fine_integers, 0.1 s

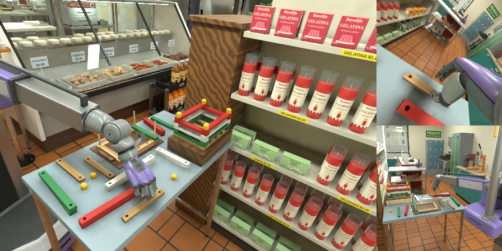R 903 -17 66, 1 0 -100, 95 -30 1, 34, tips 16 23 122, 24 72 123, 7 72 123, -8 31 78, -18 32 71. Base. Camera 1197 -479 656, -29 81 -50, 92 39 9
90343,-1717,6612,25289,18623,136,3381,1553,2312,12234,2408,7186,12275,685,7199,12304,-829,3143,7795,-1827,3214,7060,0,0,0

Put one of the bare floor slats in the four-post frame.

90305,-1676,6600,25340,18554,122,3399,1562,2244,12236,2404,7118,12344,682,7260,12301,-836,3124,7688,-1786,3250,7057,-2,5,-1
